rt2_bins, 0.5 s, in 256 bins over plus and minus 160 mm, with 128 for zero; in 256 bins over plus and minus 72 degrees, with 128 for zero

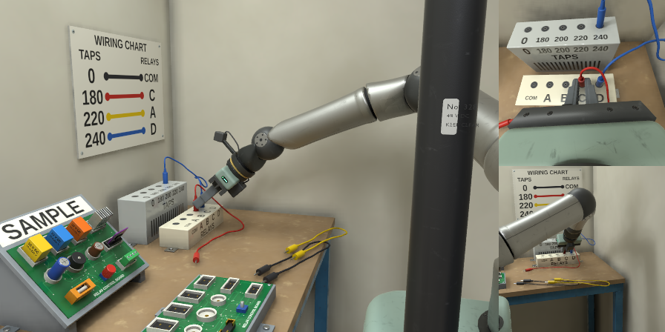R 425 631 69, -5 75 -66, 100 7 0, 11. Base. Camera -525 201 343, 94 30 -18, 30 -95 0

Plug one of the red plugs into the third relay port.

0 128 126 128 128 128 128 195 128 128 128
